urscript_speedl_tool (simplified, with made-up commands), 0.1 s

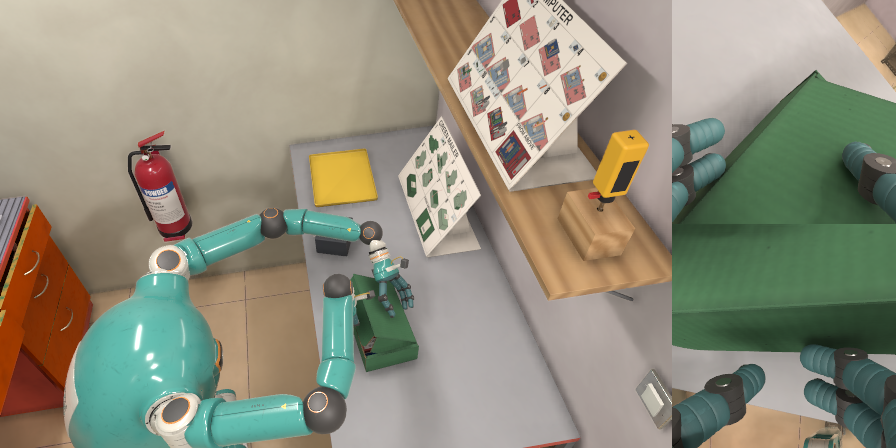R -28 1266 842, 9 94 33, 23 31 -92, 21, tips 0 -20 146, 12 18 146, -12 19 146. L 118 1300 873, 33 59 -74, -59 -49 -65, 69, tips 0 44 146, 12 -43 146, -12 -43 146. Base. Camera 1404, -4 73 68, 100 5 0

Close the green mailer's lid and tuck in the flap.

right: speedl(in_tool([0.035, 0.009, 0.049, -0.04, 0.17, -0.03]), a=5)
right: rq_move(207)
right: set_thumb([0.000, 0.000, 0.000])
right: set_index([0.000, 0.000, 0.000])
right: set_middle([0.000, 0.000, 0.000])
left: speedl(in_tool([0.000, 0.004, 0.004, 0.05, -0.01, 0.12]), a=5)
left: rq_move(113)
left: set_thumb([0.000, 0.000, 0.000])
left: set_index([0.000, 0.000, 0.000])
left: set_middle([0.000, 0.000, 0.000])
set_base([0.000, 0.000, 0.00])
